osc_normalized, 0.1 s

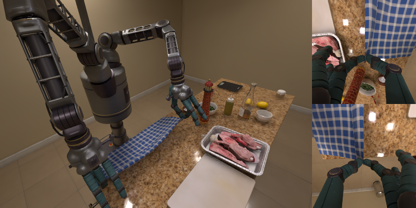R 177 -778 1049, 8 -6 -100, 71 -70 10, 0, tips 0 -19 232, 37 125 232, 0 9 234, -37 125 232. L 607 -344 1064, 16 -15 -98, -70 68 -22, 0, tips 0 21 231, 37 -124 232, 0 -6 232, -37 -136 228. Camera 466 -1155 1679, -4 84 -53, 100 1 -6

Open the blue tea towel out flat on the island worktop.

[0.069, -0.066, -0.067, -0.014, -0.010, 0.000, 1.00, 0.000, 0.000, 0.000, 0.000, 0.000, 0.000, 0.000, 0.000, 0.000, 0.000, 0.000, 0.000, 0.061, -0.062, -0.057, -0.020, -0.024, 0.000, 1.00, 0.000, 0.000, 0.000, 0.000, 0.000, 0.000, 0.000, 0.000, 0.000, 0.000, 0.000, 0.000]
